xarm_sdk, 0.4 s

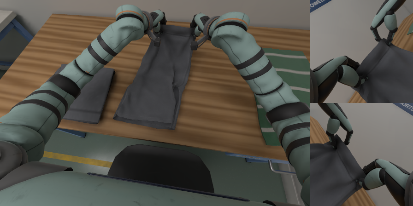R 632 -68 960, 41 15 -90, 85 31 43, 0, tips 13 38 102, 19 47 106, 3 45 104. L 636 60 960, 41 -16 -90, -83 34 -44, 1, tips 16 -36 103, 19 -50 106, 4 -48 105. Base. Head 8 55. Camera 152 10 1301, 41 8 -91, 14 -99 -2
right.set_servo_cartesian([631.7, -67.7, 959.8, 154.2, 0.2, 110.0])
right.set_gripper_position(0)
right.move_thumb(12.9, 38.4, 102.0)
right.move_index(18.6, 46.7, 105.9)
right.move_middle(3.1, 44.7, 104.3)
left.set_servo_cartesian([636.0, 60.2, 960.1, -154.1, 0.1, -111.9])
left.set_gripper_position(12)
left.move_thumb(16.1, -35.6, 102.6)
left.move_index(19.4, -50.2, 106.2)
left.move_middle(4.4, -48.5, 105.3)
base.move(0.0, 0.0, 0.0)
head.move(8.0, 55.1)

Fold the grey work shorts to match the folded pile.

right.set_servo_cartesian([596.1, -64.7, 979.7, 147.8, 0.1, 110.0])
right.move_thumb(16.2, 61.8, 88.8)
right.move_index(15.6, 24.3, 94.7)
right.move_middle(4.0, 35.9, 99.3)
left.set_servo_cartesian([600.2, 63.1, 979.8, -147.9, -0.2, -111.9])
left.set_gripper_position(0)
left.move_thumb(16.4, -60.8, 88.5)
left.move_index(15.8, -26.9, 94.9)
left.move_middle(3.5, -38.8, 100.5)
